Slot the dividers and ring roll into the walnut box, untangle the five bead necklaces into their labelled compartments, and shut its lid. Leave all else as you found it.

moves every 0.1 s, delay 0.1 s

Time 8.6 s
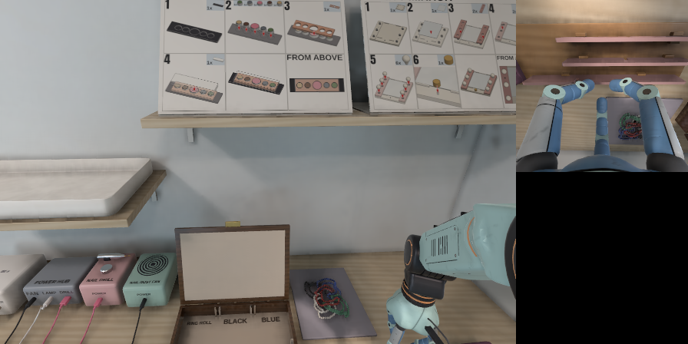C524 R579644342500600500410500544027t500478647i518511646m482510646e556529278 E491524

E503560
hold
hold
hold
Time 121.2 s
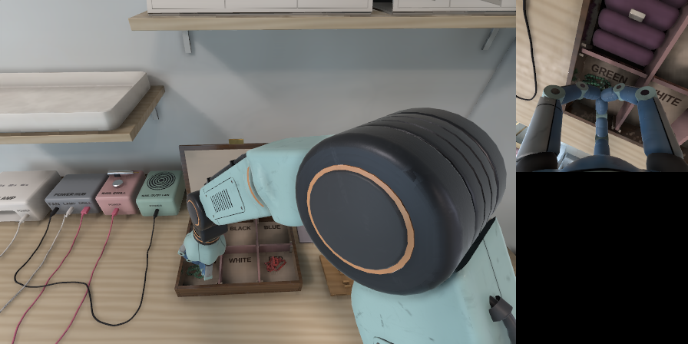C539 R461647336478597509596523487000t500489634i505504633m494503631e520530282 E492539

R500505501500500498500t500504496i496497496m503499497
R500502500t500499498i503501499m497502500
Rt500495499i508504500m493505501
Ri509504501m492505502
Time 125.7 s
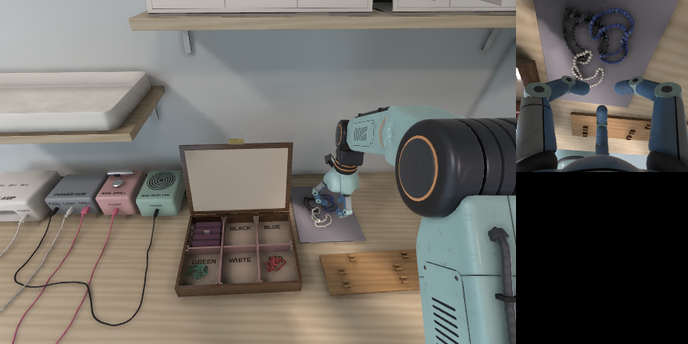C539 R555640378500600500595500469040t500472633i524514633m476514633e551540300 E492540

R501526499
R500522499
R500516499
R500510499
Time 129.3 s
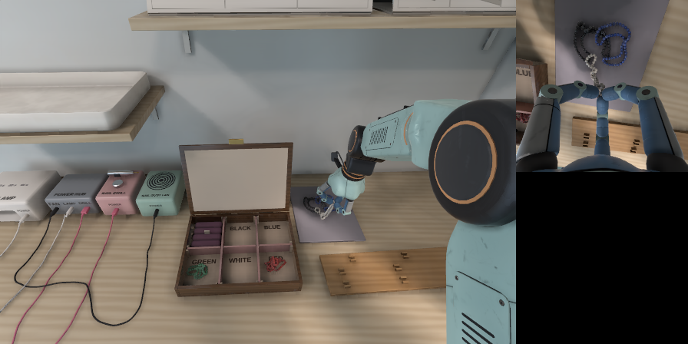C539 R554633377492597523595514471004t500486634i507505633m493505633e551529288 E492540

R498462497517500506500
R498462497516500506500
R498464497515500506500
R499468498513500505500
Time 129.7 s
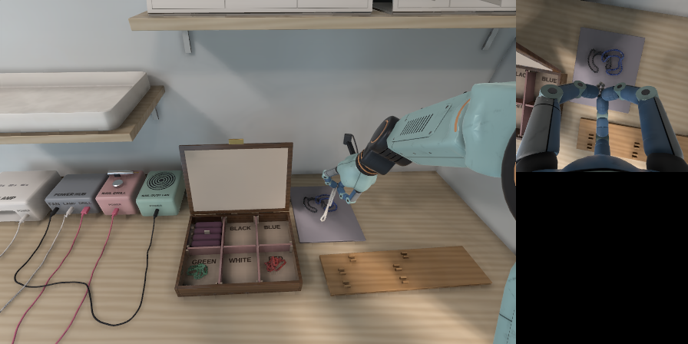C539 R553615376484587547593530477004t500486634i507504633m494505633e551519272 E492539

R499476498510500504500
R499483499508500503500
R499488500506500502500
R499491500504500501500
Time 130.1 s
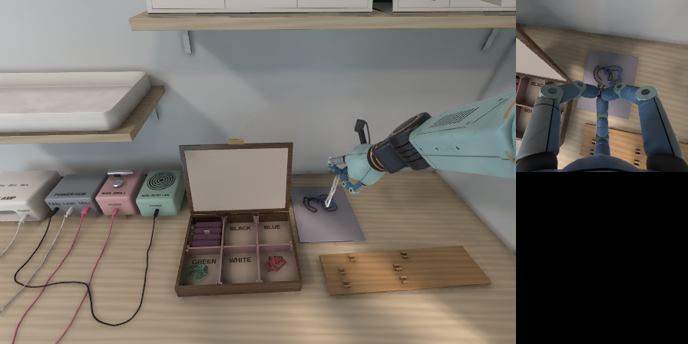C539 R552604376479577560590539482004t500486635i507504633m494504633e550515263 E492539

hold
R500499500
hold
hold
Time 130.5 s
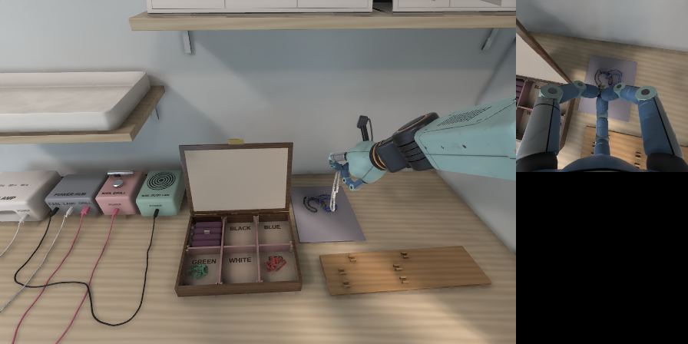C539 R552601376478574563590540484004t500486635i507504633m494504632e550515261 E492539

hold
hold
hold
hold
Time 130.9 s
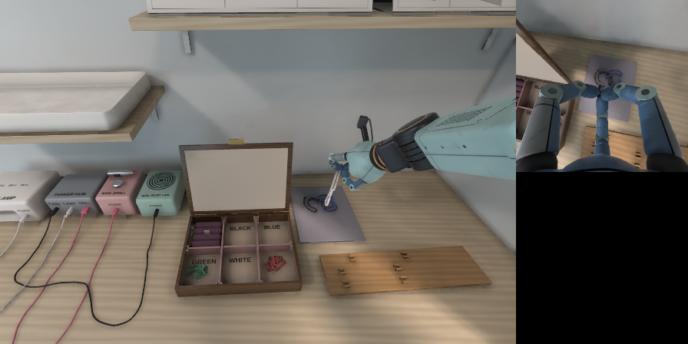C539 R552601376478574563590540484004t500486635i507504633m494504632e550515261 E492539

hold
hold
hold
hold
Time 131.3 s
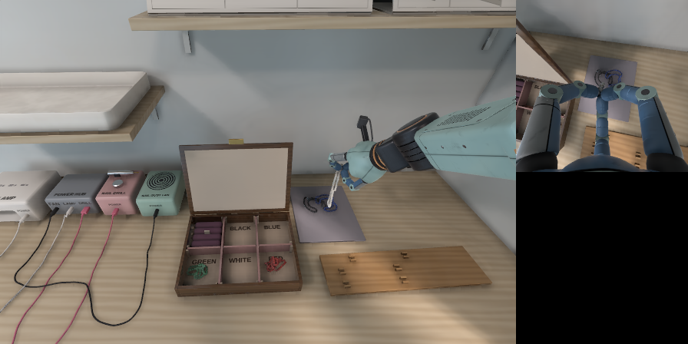C539 R552601376478574563590540484004t500486635i506504633m494504632e550515261 E492539

hold
hold
hold
hold
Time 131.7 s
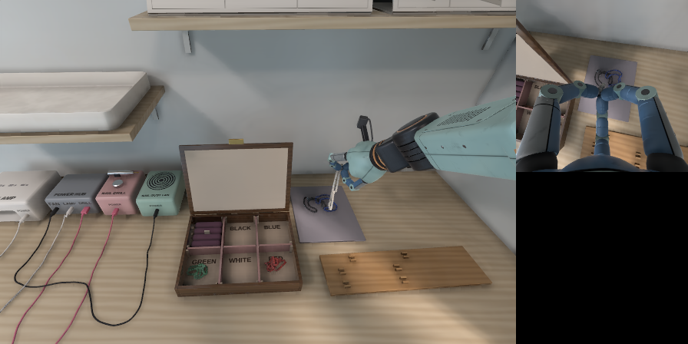C539 R552601376478574563590540484004t500486635i506504633m494504632e550515261 E492539

hold
hold
hold
hold
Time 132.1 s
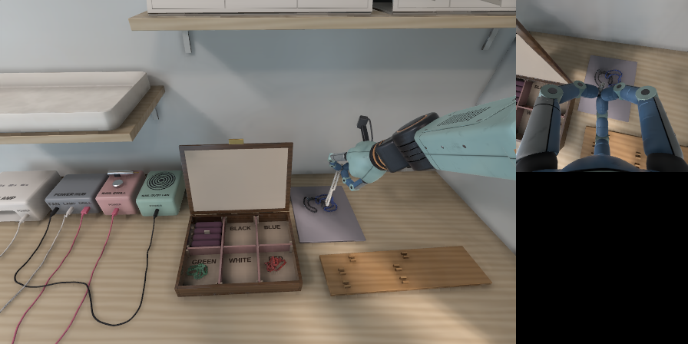C539 R552601376478574563590540484004t500486635i506504633m494504632e550515261 E492539

hold
hold
hold
hold
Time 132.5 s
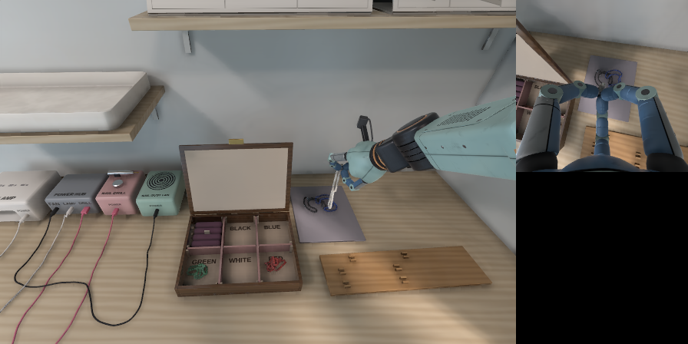C539 R552601376478574563590540484004t500486635i506504633m494504632e550515261 E492539

hold
hold
hold
hold
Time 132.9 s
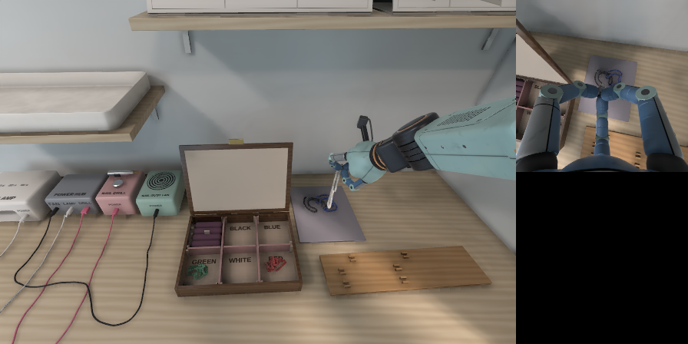C539 R552601376478574563590540484004t500486635i506504633m494504632e550515261 E492539

R491499494499500501500
R480499488497499502500
R469498482496498504500
R463498479495497505500
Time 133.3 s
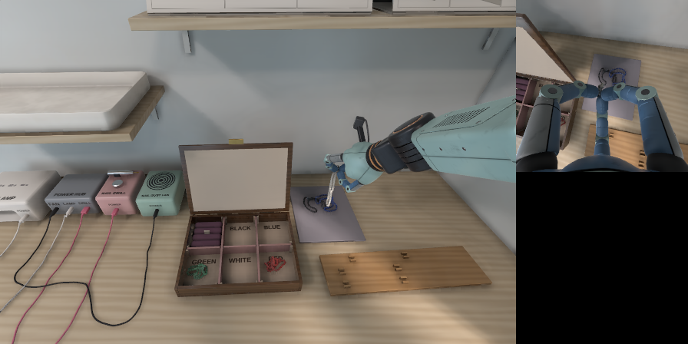C539 R548601373477575561590541483004t500486635i506504633m494504632e549514259 E492540

R459498476494497505500
R458498476494497505500
R458498475493497505500
R457498475493497506500
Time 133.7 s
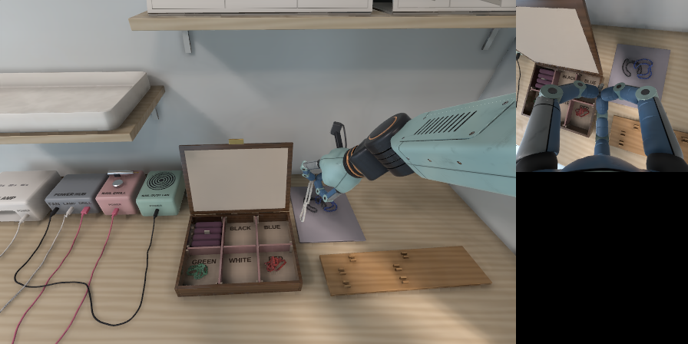C539 R530600363469578554587546483003t500486635i506504633m494504632e547512252 E492539

R458498476494497506500
R458498476494497506500
R457498475493497506500
R457498475493497505500
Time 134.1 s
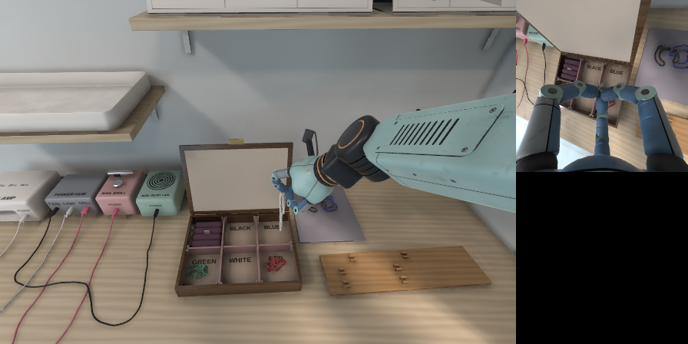C539 R511600352461580546584552482003t500486635i506503633m494504632e548511247 E492539

R457499475494497505500
R458501476494497505500
R464510480493498503500
R472523486492498499500
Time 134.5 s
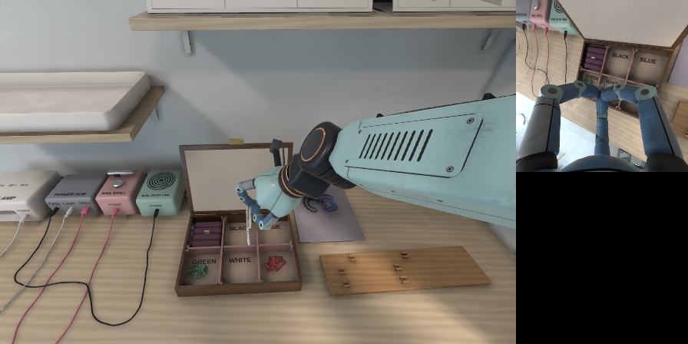C539 R492599340454581537581555480003t500486635i506503633m494504632e549511245 E492540

R484534493493499495500
R494539499494499493500
R499541501494500492500
R500543502494500492500
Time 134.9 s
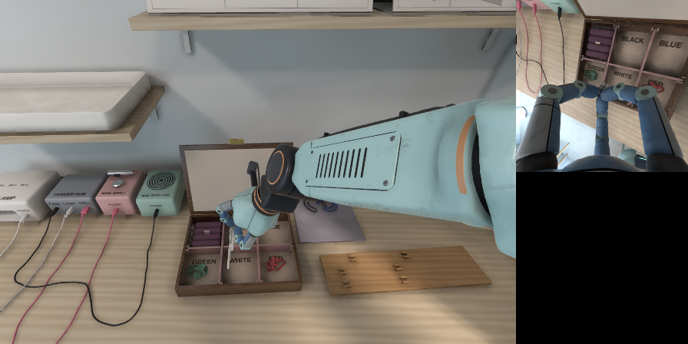C539 R485613336458587527584548476003t500486635i506503633m494504632e545513255 E492540

R499543502494500491500
R499542502495500491500
R499541501495500492500
R500539501495500492500
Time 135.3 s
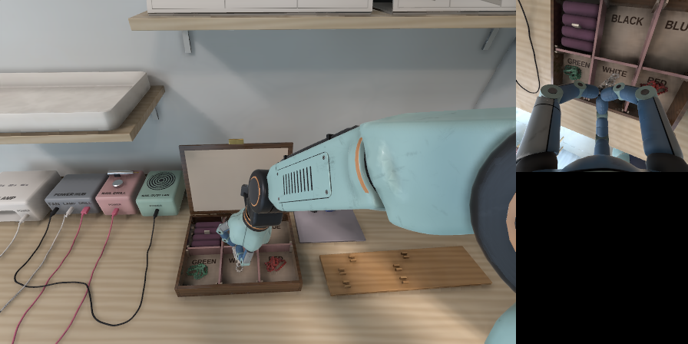C539 R485632337470594519590534472003t500486635i506503633m494504632e537518268 E492540

R500532501496500493500
R500524501497500495500
R500517500498500496500
R500512500499500497500i492496494
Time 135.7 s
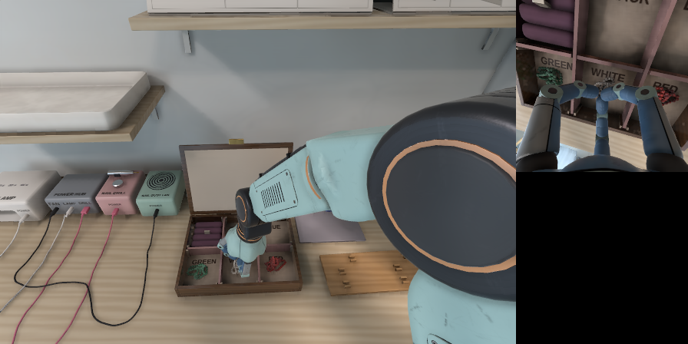C539 R485646337480597512593523470003t500486635i506503633m494504632e531524278 E492540

Rt500506495i496498496m504497496
R500502500t500502497i503502499m498501499
Rt500499498i507504500m493504500
Rt500498498i508504500m492504500
